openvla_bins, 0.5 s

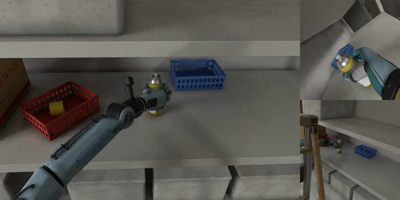R 24 -51 896, 3 -42 91, 100 1 -2, 50, tips 16 14 125, 21 78 125, 4 79 125, -13 79 122, -27 76 109. Camera 617, 1 -81 -59

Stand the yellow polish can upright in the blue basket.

130 107 118 128 127 127 93 128 128 128 128 126 128 128 126 128 128 128 128 128 125 128
